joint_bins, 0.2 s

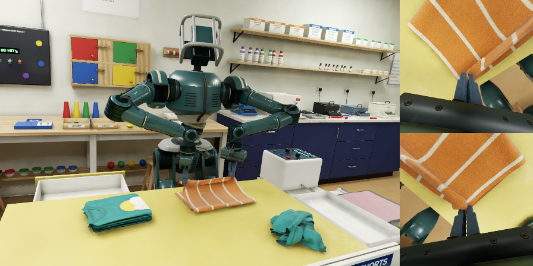R joints 80 41 -110 123 -112 73 -155, 322 -137 874, 0 -1 -100, 89 -46 0, 4. L joints 77 35 -107 125 -114 77 -136, 303 102 876, 0 1 -100, -77 -63 -1, 3. Torso joints 455. Base. Camera 1398 -563 1368, -89 39 -23, 39 92 8

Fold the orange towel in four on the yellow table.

125 133 127 133 121 123 131 3 125 131 126 133 118 124 133 1 128 128 128 128
